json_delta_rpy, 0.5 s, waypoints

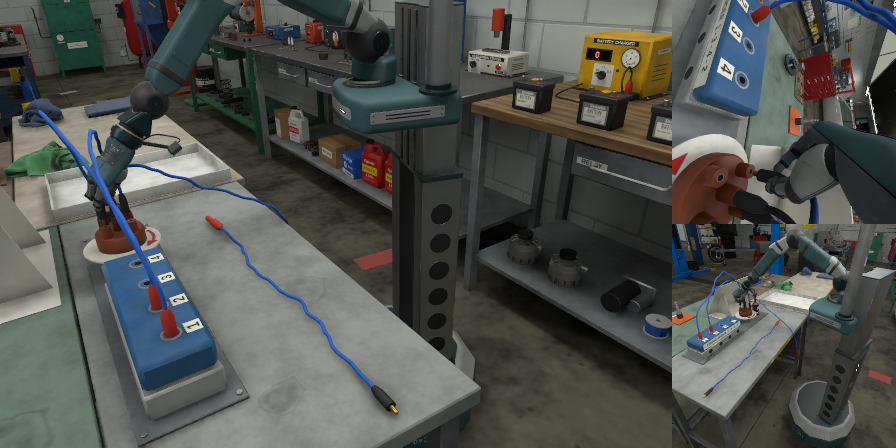R 711 251 1006, 44 -32 -84, 50 87 -7, 4, tips 17 32 125, 18 56 126, 7 45 63. Base. Camera 415 1296 1414, -17 -88 -45, -98 21 -5

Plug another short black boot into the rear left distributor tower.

{"arm": {"position": {"x": 0.0, "y": 0.0, "z": -12.0}, "rotation": {"roll": -0.4, "pitch": 0.4, "yaw": 0.2}, "grip": 0.00, "thumb": {"thumb_x": 0.1, "thumb_y": 19.0, "thumb_z": -6.0}, "index": {"index_x": 1.5, "index_y": -18.1, "index_z": -7.1}, "middle": {"middle_x": -0.2, "middle_y": -0.1, "middle_z": -0.3}}}
